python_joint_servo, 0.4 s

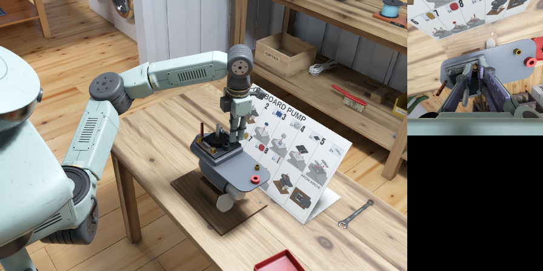R joints -49 107 76 86 73 104 -25, 758 32 262, 0 0 -100, -28 -96 0, 12. Torso joints 617. Base. Camera 112 -639 1008, 48 61 -63, 79 -61 0
arm.servo_j([-0.859, 1.874, 1.333, 1.509, 1.275, 1.813, -0.433])
arm.gripper.move(0.012)
torso.move(0.617)
base.move(0.000, 0.000, 0.000)

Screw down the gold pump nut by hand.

arm.servo_j([-0.872, 1.931, 1.394, 1.504, 1.211, 1.758, -1.098])
arm.gripper.move(0.027)
